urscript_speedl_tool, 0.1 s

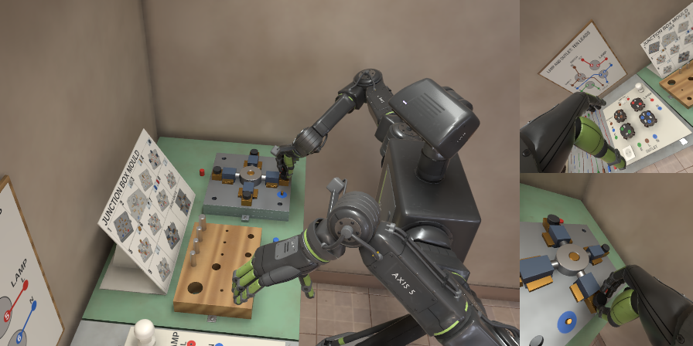R 119 1079 1328, 0 100 0, -39 0 92, 21, tips 14 28 124, 24 65 125, 6 63 124, -10 40 65, -21 39 59. L 47 702 545, 0 100 0, 100 0 -9, 96, tips 15 12 123, 21 -106 124, 4 -106 125, -13 -107 122, -28 -104 102. Base. Camera 1173, 2 63 77, 100 -3 0

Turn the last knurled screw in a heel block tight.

speedl(in_tool([-0.004, -0.010, -0.003, 0.01, 0.02, 1.81]), a=5) # right
rq_move(249) # right
set_thumb([0.008, 0.054, -0.034]) # right
set_index([-0.002, -0.040, -0.023]) # right
set_middle([-0.002, -0.031, -0.015]) # right
set_ring([0.000, 0.000, -0.012]) # right
set_little([0.000, 0.000, 0.000]) # right
speedl(in_tool([-0.004, 0.002, 0.001, 0.00, 0.00, 0.00]), a=5) # left
rq_move(0) # left
set_thumb([0.000, 0.000, 0.000]) # left
set_index([0.000, 0.000, 0.000]) # left
set_middle([0.000, 0.000, 0.000]) # left
set_ring([0.000, 0.000, 0.000]) # left
set_little([0.000, 0.000, 0.000]) # left
set_base([0.000, 0.000, 0.00])
